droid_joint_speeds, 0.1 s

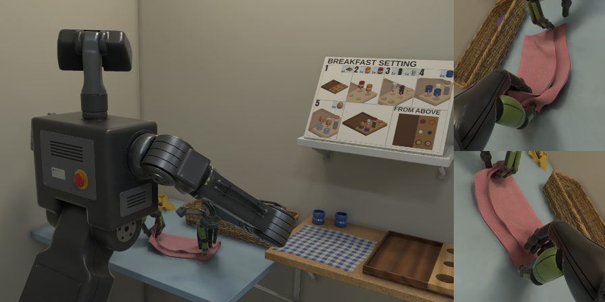R joints 46 39 -78 110 35 -52 30, 411 -53 43, 0 0 -100, 70 71 0, 29, tips 15 24 124, 21 68 126, 4 68 126, -13 69 122, -27 71 110. L joints 84 54 -128 116 24 -26 61, 393 171 41, -1 -1 -100, -73 68 0, 5, tips 18 -44 119, 21 -64 124, 4 -64 123, -13 -64 122, -28 -66 109. Torso joints 474. Base. Camera -708 -872 707, 81 53 -23, 55 -83 2

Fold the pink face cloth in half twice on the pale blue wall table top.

[0.03, 0.03, -0.03, 0.00, 0.07, 0.06, -0.11, 0.89, 0.000, 0.120, -0.040, 0.000, -0.060, -0.020, 0.000, -0.030, -0.010, 0.000, 0.051, 0.000, 0.000, 0.056, 0.001, 0.00, 0.00, 0.00, 0.00, 0.00, 0.00, 0.00, 0.96, 0.001, 0.036, 0.014, 0.002, -0.018, 0.003, 0.000, 0.000, 0.000, 0.000, 0.000, 0.000, 0.000, 0.000, 0.000, 0.000, 0.000, 0.000, 0.00]
